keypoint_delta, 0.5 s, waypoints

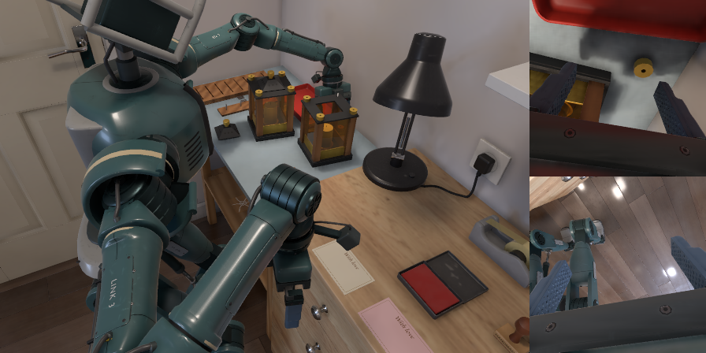R 32 564 366, 0 100 -1, 13 -1 -99, 110. L 234 770 1150, 11 95 -28, 94 -1 34, 86. Base. Camera 1597, 0 67 75, 100 0 0

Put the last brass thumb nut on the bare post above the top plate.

R500500500 L501530503499499497499498497 B500500500
